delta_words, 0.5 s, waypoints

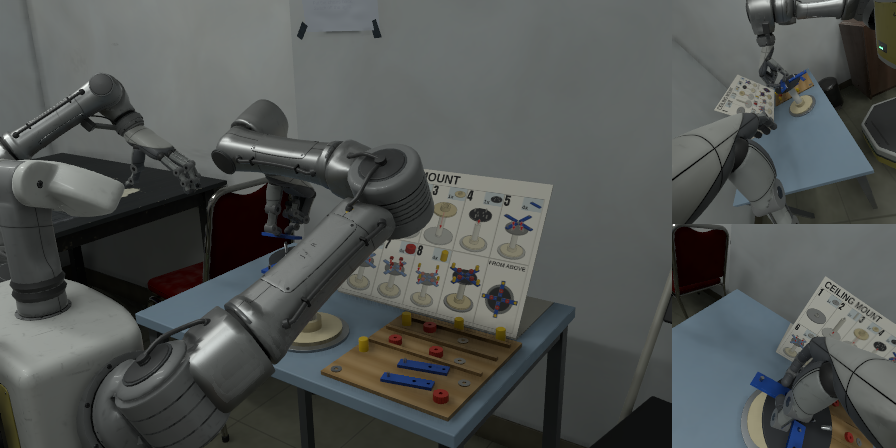R -122 416 1219, -19 98 -11, 63 21 75, 6, tips 17 35 122, 18 67 124, 7 48 68, -11 46 61. L -413 377 1431, 0 100 -1, -93 0 38, 104, tips 6 35 118, 25 -136 118, 7 -137 118, -12 -138 114. Base. Camera 611, -1 31 95, 100 5 0

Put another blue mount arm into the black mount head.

R right 1 down 2 near 1 tipaway 3 cw 1 tipleft 3 close 6t501515495i503484492m500500500r500500501 L right 1 tipaway 0t500500500m500500500r500500500 B500500500
